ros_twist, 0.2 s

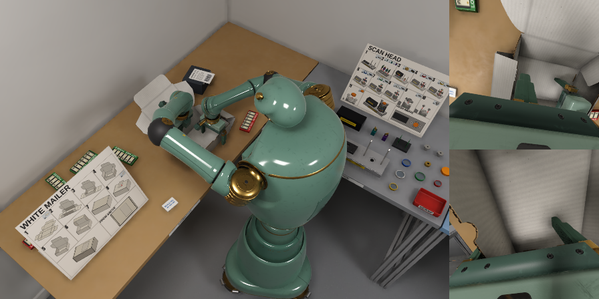R 447 -84 876, -2 0 -100, 100 3 -2, 109. L 521 54 993, 16 1 -99, 3 -100 0, 0. Base. Camera -291 766 2301, 37 -46 -81, -78 -62 0

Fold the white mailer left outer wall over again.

right_twist: {linear: {x: 0.000, y: 0.000, z: 0.000}, angular: {x: 0.00, y: 0.00, z: 0.00}}
right_gripper: {position: 0.110}
left_twist: {linear: {x: -0.031, y: -0.011, z: -0.116}, angular: {x: 0.00, y: 0.00, z: -0.04}}
left_gripper: {position: 0.010}
cmd_vel: {linear: {x: 0.000, y: 0.000}, angular: {z: 0.00}}
